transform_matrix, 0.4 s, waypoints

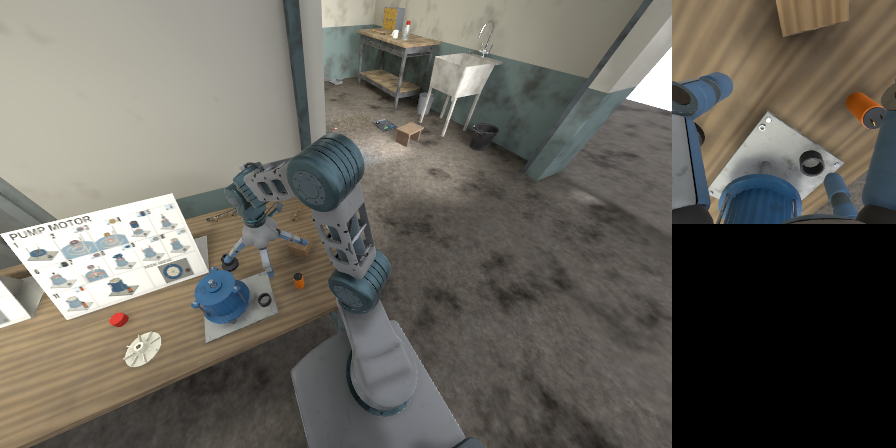R 495 169 115, 0 0 -100, -99 13 0, 128, tips 0 -73 158, 124 0 138, 0 74 158, -124 0 138. Base. Camera 13 132 734, 62 -27 -74, -39 -92 0
matrix: -0.126 -0.992 -0.003 0.495 -0.992 0.126 0.001 0.169 -0.001 0.003 -1.000 0.115; gripper: 0.128; thumb: 0.000 -0.073 0.158; index: 0.124 0.000 0.138; middle: 0.000 0.074 0.158; ring: -0.124 0.000 0.138
base: 0.000 0.000 0.000

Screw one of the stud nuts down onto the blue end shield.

matrix: -0.183 -0.983 -0.004 0.497 -0.983 0.183 -0.003 0.212 0.003 0.003 -1.000 0.090; gripper: 0.094; thumb: 0.000 -0.055 0.158; index: 0.125 0.000 0.138; middle: 0.000 0.056 0.157
